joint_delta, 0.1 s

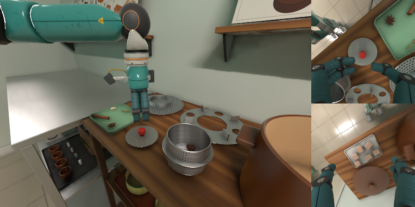R joints 86 100 -78 117 103 -81 -29, 369 -393 200, 0 0 -100, 43 90 0, 126, tips 0 -75 146, 12 74 147, -12 74 147. L joints 46 73 -41 117 -101 89 101, 385 307 80, 0 -2 -100, 63 78 -1, 33, tips 0 25 129, 12 -24 131, -12 -24 131. Torso joints 482. Base. Head 42 25. Camera 177 62 270, 67 60 -42, 67 -74 0

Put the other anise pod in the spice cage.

R500500500500500499501500i500500500m500500500 L412577537469525426510501t500500500i500500500m500500500 B500500500
